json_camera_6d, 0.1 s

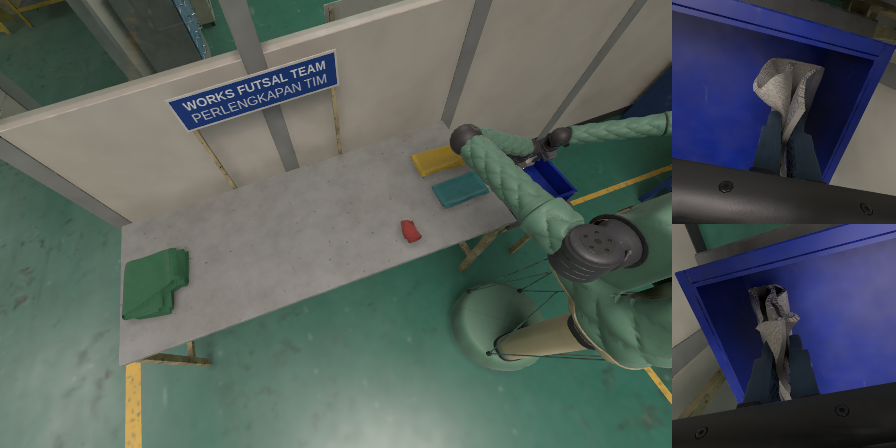R 1081 -356 1596, 3 30 95, 33 90 -29, 10. L 922 -299 1584, 3 29 96, -33 -90 28, 7. Base. Camera 2160, -9 -46 -88
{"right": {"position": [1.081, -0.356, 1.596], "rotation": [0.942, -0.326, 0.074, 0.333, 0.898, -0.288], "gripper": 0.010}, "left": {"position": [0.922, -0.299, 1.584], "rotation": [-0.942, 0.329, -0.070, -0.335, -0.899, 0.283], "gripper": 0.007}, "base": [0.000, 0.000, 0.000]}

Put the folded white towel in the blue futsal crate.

{"right": {"position": [1.088, -0.336, 1.599], "rotation": [0.943, -0.324, 0.079, 0.333, 0.909, -0.251], "gripper": 0.006}, "left": {"position": [0.929, -0.279, 1.587], "rotation": [-0.942, 0.327, -0.074, -0.335, -0.909, 0.247], "gripper": 0.004}, "base": [0.000, 0.000, 0.000]}
